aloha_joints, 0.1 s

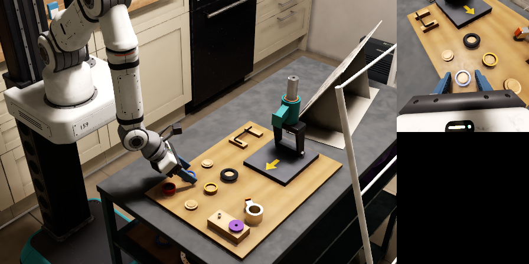R joints 9 45 133 110 40 2, 490 71 35, 33 56 -76, 86 -51 0, 57. Torso joints 568. Base. Camera 1266 -724 969, -55 60 -58, 74 67 -2
[0.153, 0.792, 2.321, 1.919, 0.704, 0.037, 0.52, 0.568, 0.000, 0.000, 0.000]

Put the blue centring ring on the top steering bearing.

[0.153, 0.793, 2.321, 1.919, 0.704, 0.037, 0.16, 0.568, 0.000, 0.000, 0.000]
